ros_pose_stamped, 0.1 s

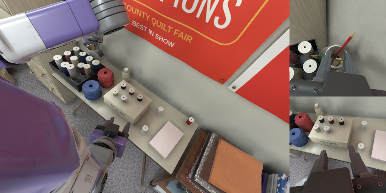R 351 107 210, 32 73 -60, 92 -39 0, 48. L 214 656 147, -19 69 -70, 96 28 1, 28. Camera 345 -87 667, 20 55 -81, 98 -14 15
right_pose: {position: {x: 0.3510, y: 0.1067, z: 0.2099}, orientation: {x: -0.746, y: -0.494, z: -0.374, w: 0.245}}
right_gripper: {position: 0.0477}
left_pose: {position: {x: 0.2140, y: 0.6559, z: 0.1470}, orientation: {x: -0.552, y: -0.737, z: -0.239, w: 0.309}}
left_gripper: {position: 0.0281}

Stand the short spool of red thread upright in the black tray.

right_pose: {position: {x: 0.3513, y: 0.1067, z: 0.2098}, orientation: {x: -0.746, y: -0.494, z: -0.374, w: 0.245}}
left_pose: {position: {x: 0.2163, y: 0.6525, z: 0.1580}, orientation: {x: -0.564, y: -0.729, z: -0.239, w: 0.306}}
